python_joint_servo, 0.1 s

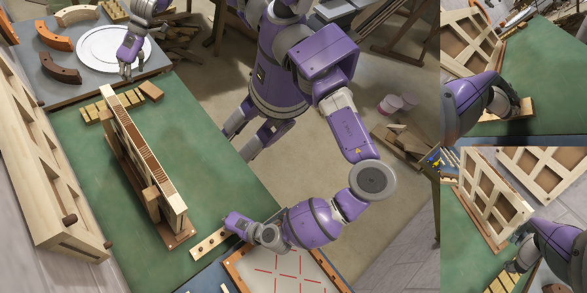R joints 81 65 -68 120 69 -58 20, 459 -181 251, 0 0 -100, 81 58 0, 44, tips 15 17 124, 24 76 125, 7 76 125, -10 40 66. L joints 75 86 -106 88 149 -36 -105, 311 419 49, 0 -1 -100, -50 86 -1, 8, tips 15 -35 124, 24 -59 126, 7 -58 125, -10 -41 59. Torso joints 497. Base. Camera 558 517 927, -33 -40 -85, -89 42 15
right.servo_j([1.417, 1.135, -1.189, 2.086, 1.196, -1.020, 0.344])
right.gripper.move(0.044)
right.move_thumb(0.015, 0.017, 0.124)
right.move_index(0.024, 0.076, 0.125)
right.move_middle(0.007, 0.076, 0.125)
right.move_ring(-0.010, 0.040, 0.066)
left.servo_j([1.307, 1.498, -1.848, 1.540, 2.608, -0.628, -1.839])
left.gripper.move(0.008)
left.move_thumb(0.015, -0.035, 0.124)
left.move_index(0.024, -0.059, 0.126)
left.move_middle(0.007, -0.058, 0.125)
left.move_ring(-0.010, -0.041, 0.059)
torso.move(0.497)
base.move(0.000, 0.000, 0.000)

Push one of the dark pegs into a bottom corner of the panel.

right.gripper.move(0.045)
right.move_index(0.024, 0.077, 0.125)
right.move_ring(-0.010, 0.041, 0.065)
left.servo_j([1.355, 1.568, -1.809, 1.647, 2.442, -0.630, -1.687])
left.gripper.move(0.000)
left.move_thumb(0.015, -0.042, 0.122)
left.move_index(0.023, -0.054, 0.124)
left.move_middle(0.006, -0.055, 0.124)
